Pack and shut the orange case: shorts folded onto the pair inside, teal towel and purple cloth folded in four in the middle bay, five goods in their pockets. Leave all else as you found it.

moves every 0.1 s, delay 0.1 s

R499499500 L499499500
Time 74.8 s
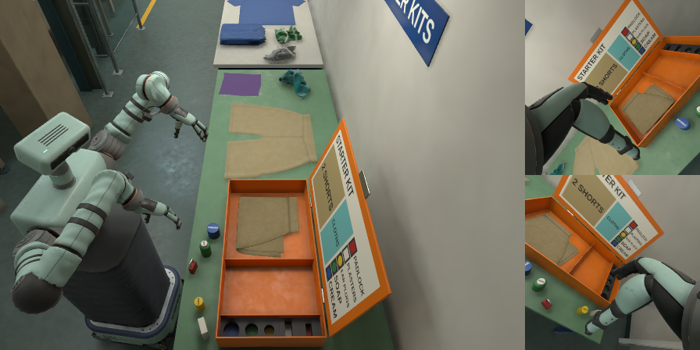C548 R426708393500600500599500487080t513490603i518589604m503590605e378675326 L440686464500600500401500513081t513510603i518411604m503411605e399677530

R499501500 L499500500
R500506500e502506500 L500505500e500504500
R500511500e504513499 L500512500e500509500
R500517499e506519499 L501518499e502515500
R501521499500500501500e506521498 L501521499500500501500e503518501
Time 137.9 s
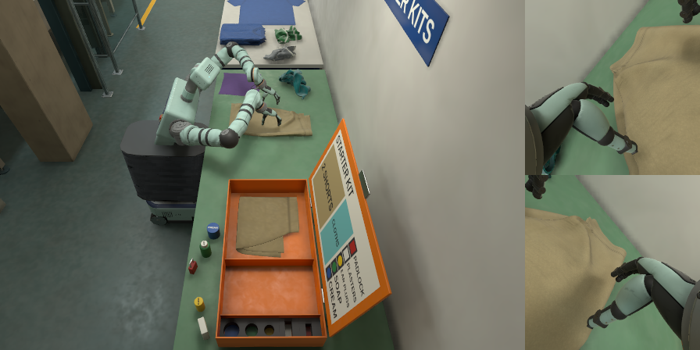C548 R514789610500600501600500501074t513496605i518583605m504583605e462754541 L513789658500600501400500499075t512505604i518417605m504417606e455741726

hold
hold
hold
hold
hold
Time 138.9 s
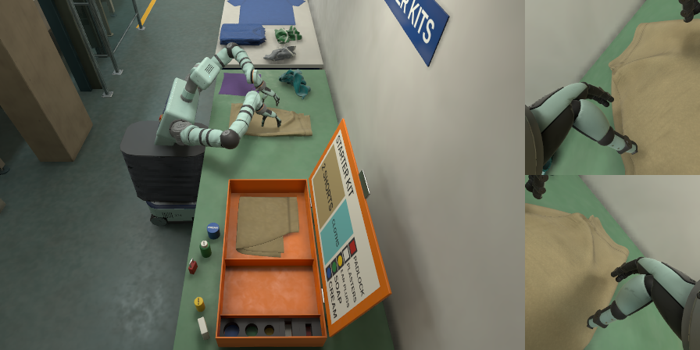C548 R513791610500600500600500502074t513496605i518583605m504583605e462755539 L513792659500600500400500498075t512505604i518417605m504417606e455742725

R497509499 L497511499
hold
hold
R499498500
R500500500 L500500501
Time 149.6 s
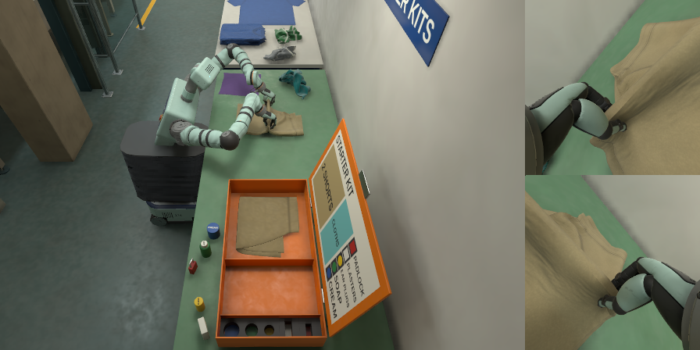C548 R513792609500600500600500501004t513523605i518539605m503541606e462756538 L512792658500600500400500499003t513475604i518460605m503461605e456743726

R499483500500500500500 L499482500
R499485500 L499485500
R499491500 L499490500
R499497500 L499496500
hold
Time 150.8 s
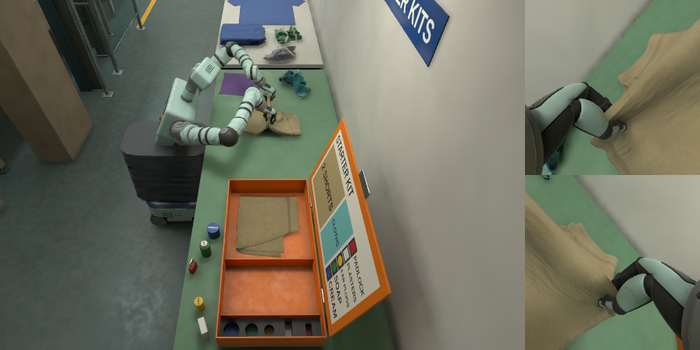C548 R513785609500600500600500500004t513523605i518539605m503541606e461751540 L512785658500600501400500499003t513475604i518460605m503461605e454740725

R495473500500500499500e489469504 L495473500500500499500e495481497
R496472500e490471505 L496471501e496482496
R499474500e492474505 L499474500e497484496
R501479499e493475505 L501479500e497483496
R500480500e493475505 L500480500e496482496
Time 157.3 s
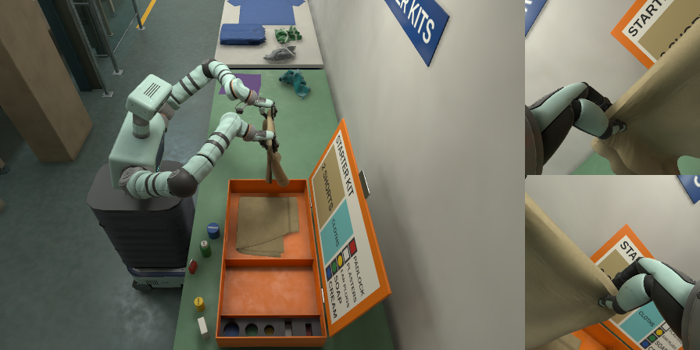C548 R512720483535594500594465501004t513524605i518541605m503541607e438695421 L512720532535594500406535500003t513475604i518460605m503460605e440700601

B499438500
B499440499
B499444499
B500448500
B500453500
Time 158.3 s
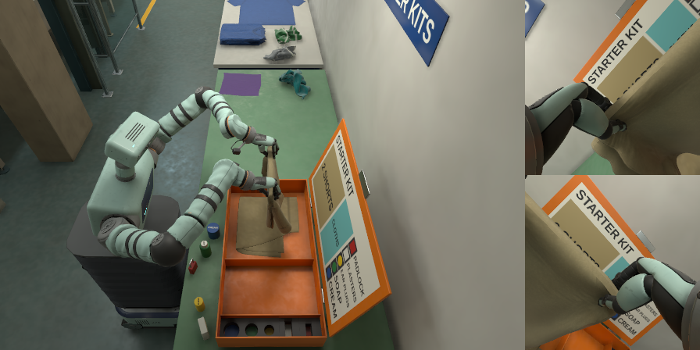C548 R512720427535594500594465500004t513524605i518541605m503541607e438695364 L512720476535594500406535500003t513475604i518459605m503460606e441700544

B500486500
B500492500
hold
hold
hold
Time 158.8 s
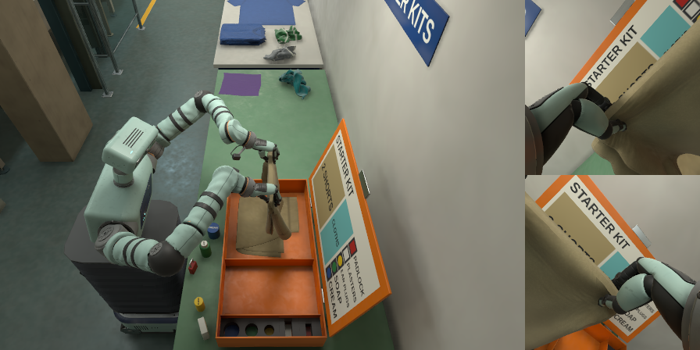C548 R512721422535594500594465500004t513524605i518541605m503541607e438695357 L512721471534594500406534500003t513475604i518459605m503460606e441700537

hold
hold
hold
hold
hold
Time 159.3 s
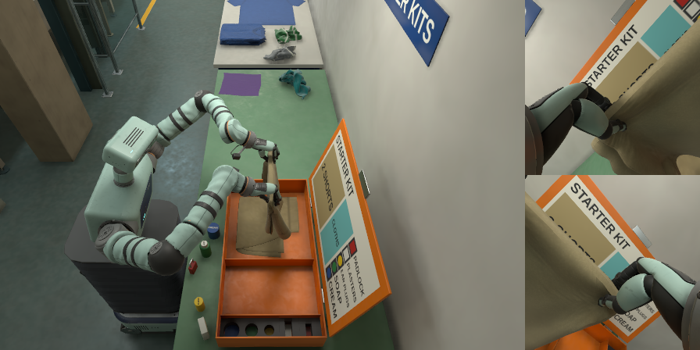C548 R512721423535594500594465500004t513525605i518541605m503541607e438695357 L512721471534594500406534500003t513475604i518459605m503460606e441700537

hold
hold
R507500500500500502500 L506500500500500502500
R516501500500500504500 L515501501500500504500
R520504501500500505500 L519504501500500505500
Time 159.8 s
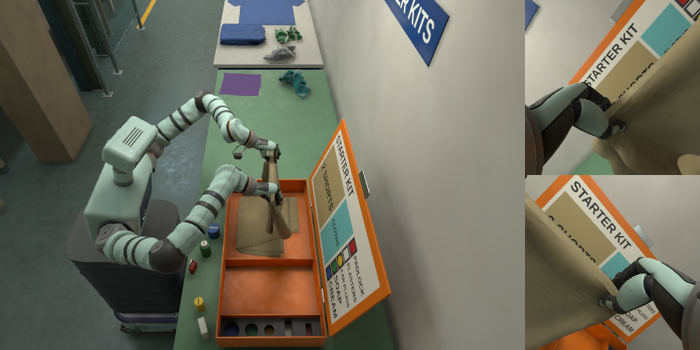C548 R514721423533595500595467500004t513524605i518541605m503541607e438696358 L514721471532595500405532500003t513475604i518460605m503460606e441700536

R519506501500500505500 L518505501500499505500
R518507500500500505500 L517506501500499505500
R516508500500500506500 L515509500500500506500
R514512500500499505500 L514512500500500505500
R513516500500499504500 L513515500500500504500
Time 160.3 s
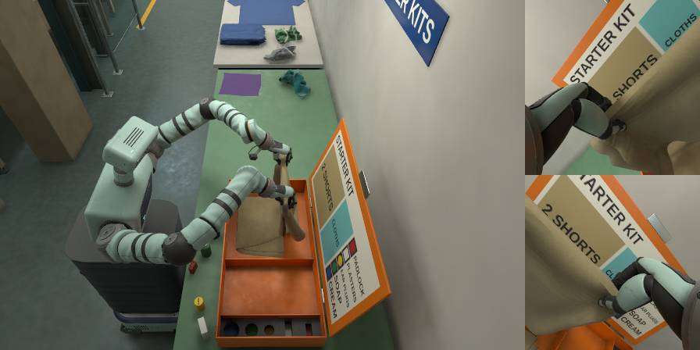C548 R525726423521598500598479501004t513524605i518540605m503541606e444699365 L525726472521598501402521499003t513475604i518460605m503460605e446704530

R511520500500500504500 L511520500500500504500
R509523500500500504500 L509524500500500504500
R505526500 L505525501
R502526500500500499500 L501525500499500499500
R499524500500500497500 L499525500499500497500
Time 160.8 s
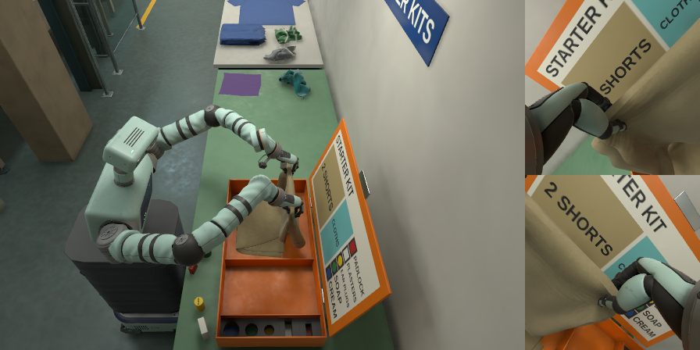C548 R531740423515599500599485501004t513524605i518540605m503541606e448705369 L530740472515599500401515499003t513475604i518460605m503460605e450711526

R496523500500500496500 L496523500500500496500
R489520500500500493500 L489519501500500493500
R482517500500500490500 L482516501500500490500
R478514500500500490500 L477514500500500490500e495504516
R477513500500500491500 L477513500500500491500
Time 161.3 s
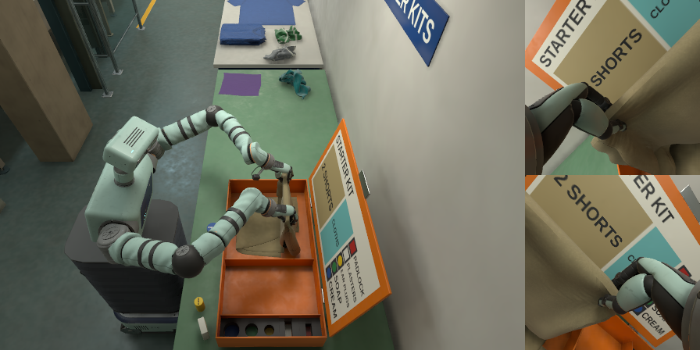C548 R526752423528596500596472501004t513524605i518541605m503541606e448710362 L526752472528596500404528499003t513475604i518460605m503460605e449716534

R479511500500500492500 L479512500500500492500
R482511500500500493500 L482511500500500493500
R483510500500500494500 L484510500500500494500
R485508500500500495500 L485508500500500495500
R491504499 L490504500
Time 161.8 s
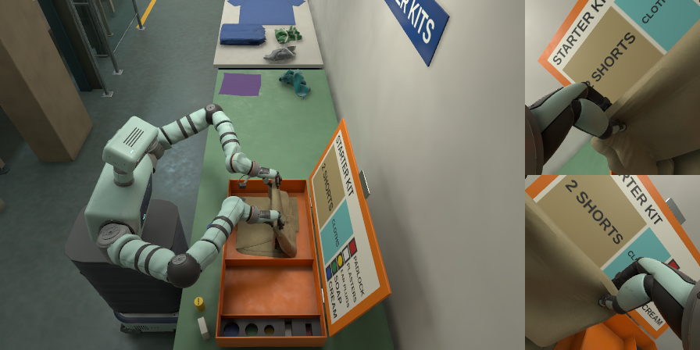C548 R516759423541591501591459501004t513525605i518541605m503542607e446712356 L516759472541591500409541499002t513475604i518459605m503460606e447719540

R496500500
hold
hold
hold
hold
hold
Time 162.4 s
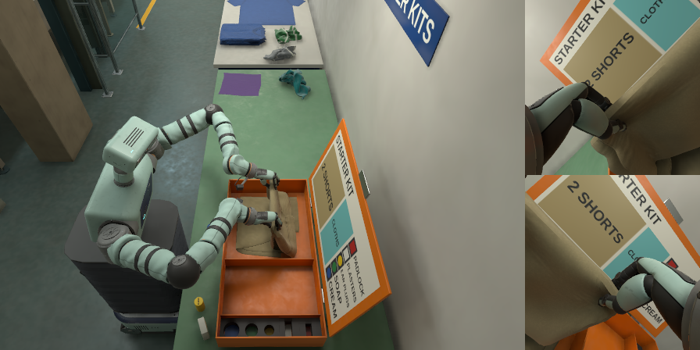C548 R515760423542591501591458501004t513525605i518541605m503542607e446713355 L515760472542591500409542500002t513475604i518459605m503460606e447720541

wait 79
R492499499500500499500e499496500 L492499500500499499500
R486500499500500498500e495485502 L485500499
R482501499e494476509 L482501499500500498500
R481502500500500499500e492469513 L481502499
R481504500500500499500e491464521 L481504499500500498500
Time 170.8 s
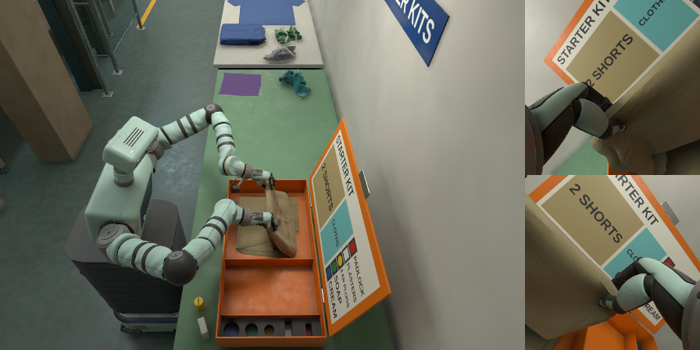C548 R510761423544590501590456501004t513525605i518541605m503542607e444706357 L510761471544590501410544499002t513475604i518459605m503460606e446720542

R481505499499500499500e489461528 L481506499
R480507498499500500500e490468526 L481508499500500501500
R480509498500501502500e494480522 L481510499500500502500
R481512500500501503500e495480529 L481512498500500502500
R482514499500500503500e492477540 L481514498500500503500
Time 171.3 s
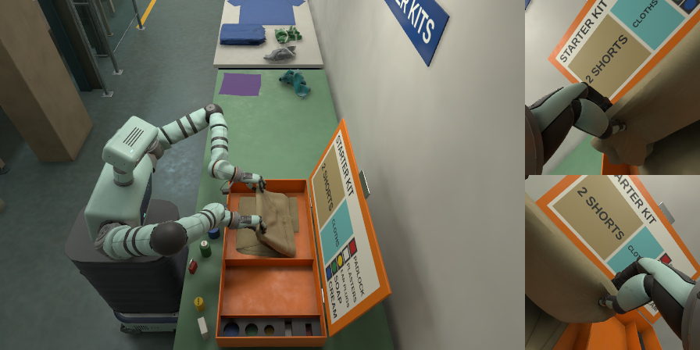C548 R501765422545589501589455501004t513525605i518541605m503542607e438688368 L501764471544590501410544499002t513475604i518459605m503460606e446721543

R482514499500500504500 L482515499500500505500
R483515499499501506500e505505502 L483515500500500506500
R484516499499500508500e509513490 L484516499500500507500
R485517499500500508500e510514488 L485517498500500508500
R486517499501500508500e509513492 L486516499500500509500
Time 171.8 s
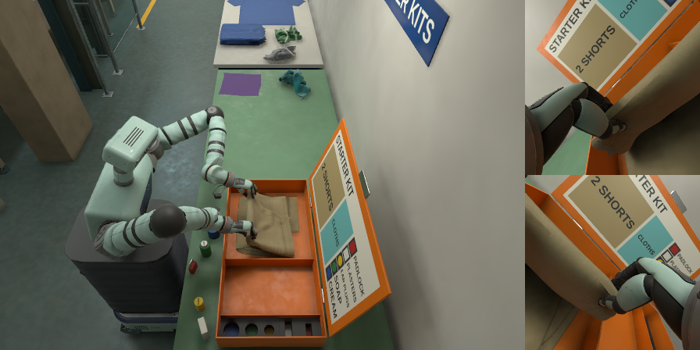C548 R492774422537593500593463501004t513525605i518541605m503542607e437685377 L491774471537593500407537499002t513475604i518459605m503460606e447724542

R488517500500500509500i495471481 L487516500500500509500
R490516501500500509500 L490517500500500508500
R491516501500500508500 L492516500500500508500
R493516500500500507500 L493515501500500508500i495528481
R494515500500500507500 L494515501500500507500
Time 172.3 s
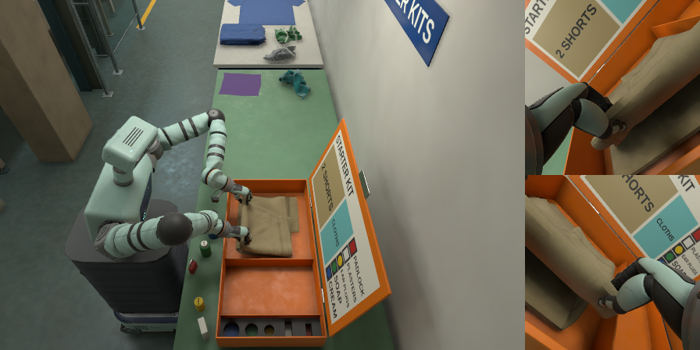C548 R485785422520598500598480501004t513524605i518540605m503541606e441690375 L484785470520598500402520499002t513475604i518460605m503460606e448727542

R495513500500500507500 L495514501500500507500e501505499
R496512501500500506500 L496512501500500506500e501503499
R497507501500500504500 L497506500
R498501500 L498500500500500501500
hold
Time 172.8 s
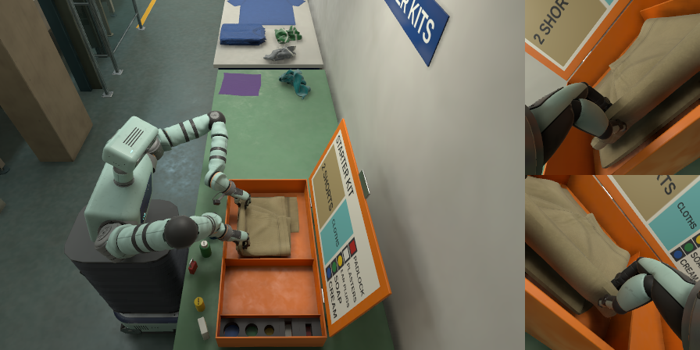C548 R482793422509600500600491501004t513524605i518540605m503541606e444694376 L482793471509600500400509499003t513475604i518460605m503460605e448730542

hold
hold
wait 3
Rt506545475 Lt506456475
R498498500t505541479i496477486m502487492 L497499499t505461480i496523486m501511493
R496498500501499500500t502521493i499499498m501504498 L496498499t502481493i499503497m500494498
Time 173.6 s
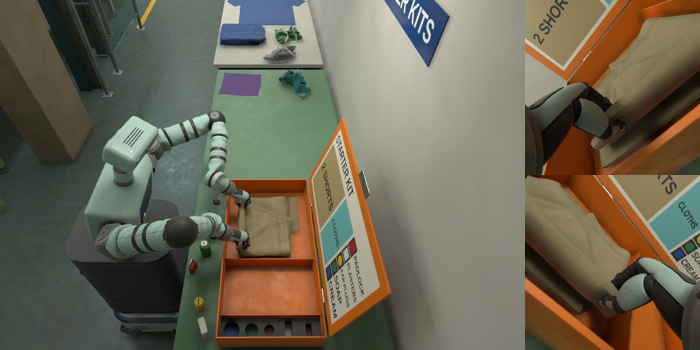C548 R482793422509600500600491501004t513524605i518540605m503541606e444694375 L482793471509600500400509499003t513475605i518460605m503460605e448730542

R495493500t500495500i500522502m500519501 L495493500500500501500t500507500i500480501m500479500
R495488499500500501500t500485500i500524501m501522500e496497492 L494488500t499516500i500474500m500477500
R495486499500500502500t500481499i499525498m501520498e495498490 L495486500500501501500t500520500i499474499m500479500
R497486500t500485499i500515498m500515498e495497491 L497485500t500514500i499484499m500486500
R499486500500500501500t500495499i500506499m500507499e494495494 L498485499500500502500t500505500i500495500m500493500
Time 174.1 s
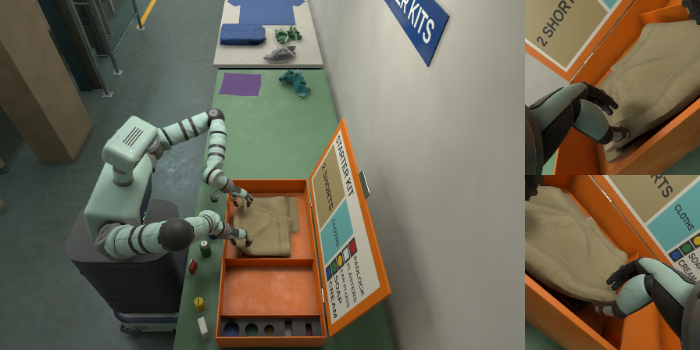C548 R480788422507600501600493501039t513512605i518565605m504564605e442692372 L480788471507600500400507500041t513488604i518434605m503436605e448727542

R499484500e493493496 L499485499t500499500m500498500
R498484500500500501500t500502501 L498484500t500498500
R498483500500500502500 L498482500500500501500i500501500
R498483500 L498483500
R498483499500500501500 L498483500500500501500
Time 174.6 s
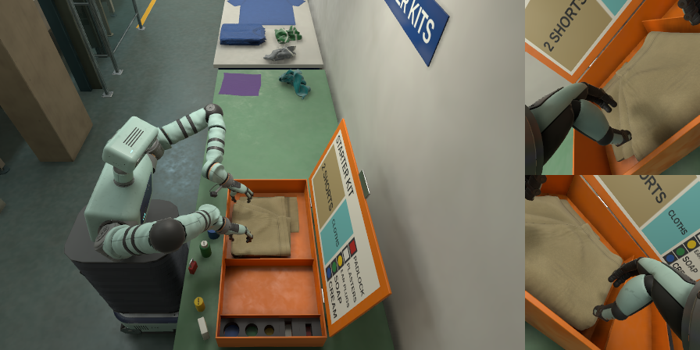C548 R480780422504600501600496501045t513510605i518568605m504569605e437688369 L479780470505600500400505499045t513489604i518432605m503432605e446721543

R498483499e494497492 L499483501
R497484498e495500489 L500483501500500501500
R497484497e494499490 L499484501
R497483496500500501500e492497491 L499484502
R497483495e493500489 L499483504
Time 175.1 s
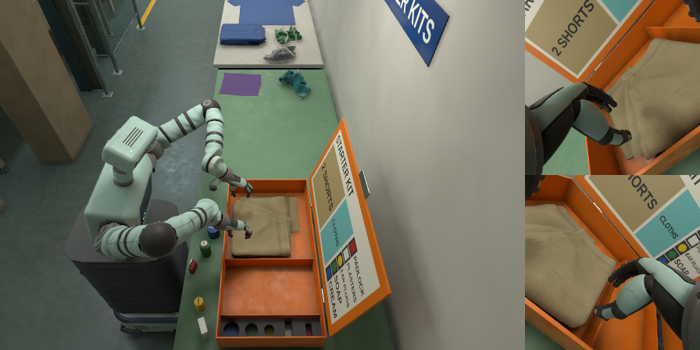C548 R479771421503600501600497501045t513511605i518568605m504569605e433685364 L479772471503600500400503500045t513489604i518432605m503432605e444716544

R497484494e494503486 L499483505501500501500
R497485493e493502486 L499484505
R497485492e493503486 L499485505
R497485491500500501500e493505484 L499485506
R497485490e492504486 L499485507
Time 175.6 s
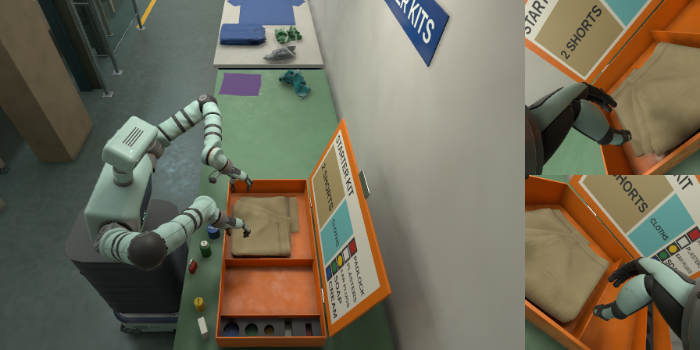C548 R478763417503600501600497501045t513511605i518568605m504569605e428685356 L479763474502600500400502500045t513489604i518432605m503432605e441711546

R497486489 L499485508
R496486490 L499486508500500501500
R496487490e493504488 L499487508
R497488489499500501500e495508486 L499488508
R498489488 L500488507
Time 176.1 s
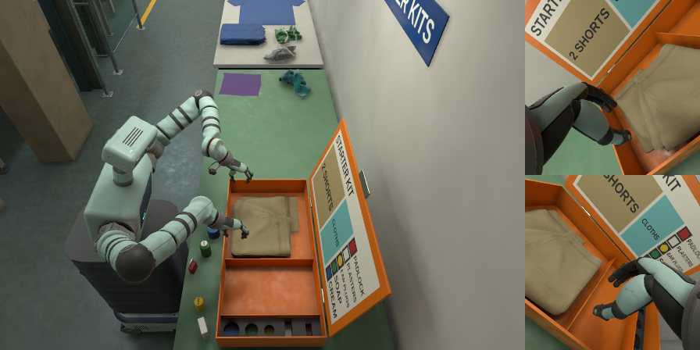C548 R477757412502600501600498501045t513511605i518568605m504569605e422686348 L479757478501600500400501500045t513489604i518432605m503432605e437708550

R498489489 L500489507
R497489490 L500489508
R496490490e493506490 L499490508500500501500
R497491490e495508489 L499491507
R498492491500501501500e496506491 L499492506
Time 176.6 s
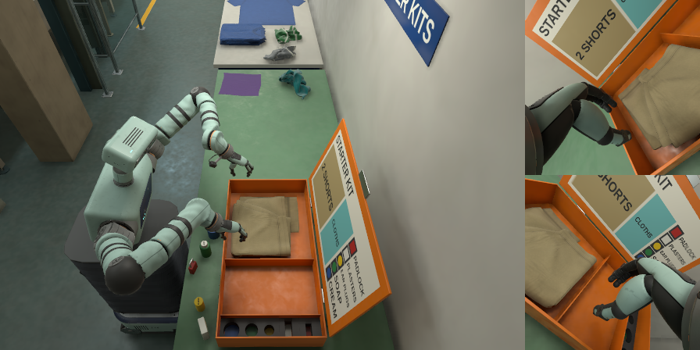C548 R476751405501600500600499502045t513511605i518568605m504569605e417689341 L479751482500600500400500500045t513489604i518432605m503432605e433707553

R498495495 L499494504
R498498499500500500500
hold
L499499500
hold
B500503500
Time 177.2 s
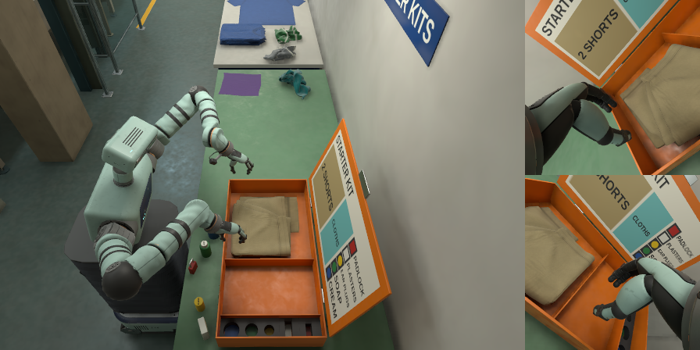C548 R475750404500600500600500501045t513511605i518568605m504569605e415690339 L480750484500600500400500500045t513489604i518432605m503432605e432706555

B500507500
B500512500
B500518500
B500523500
B500528500
